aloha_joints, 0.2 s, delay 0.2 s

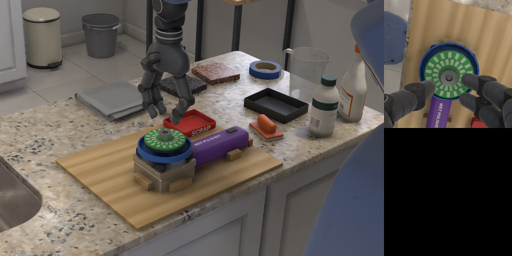R joints 133 19 -110 108 -72 37 171, 661 16 1108, 0 1 -100, 99 12 0, 34, tips 0 -29 176, 15 28 178, -15 28 178. Torso joints 565. Base. Camera -369 880 1784, 65 -60 -47, -66 -75 4
[2.321, 0.329, -1.925, 1.886, -1.251, 0.639, 2.986, 0.23, 0.000, -0.029, 0.176, 0.015, 0.028, 0.178, -0.015, 0.028, 0.178, 0.565, 0.000, 0.000, 0.000]

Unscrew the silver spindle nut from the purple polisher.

[2.276, 0.331, -1.944, 1.922, -1.211, 0.576, 3.022, 0.23, 0.000, -0.029, 0.176, 0.015, 0.028, 0.178, -0.015, 0.028, 0.178, 0.564, 0.000, 0.000, 0.000]
